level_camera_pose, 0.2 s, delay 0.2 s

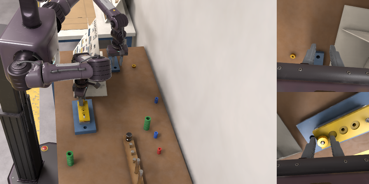R -191 1325 1243, 0 100 0, -15 0 -99, 34. L -18 1251 1488, 0 100 0, -98 0 -20, 32. Base. Camera 1401, 6 70 71, 100 -8 0
R452831561500600500485500401034 L496813622500600500402500480032 B500500500

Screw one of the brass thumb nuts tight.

R452831561500600500561500421034
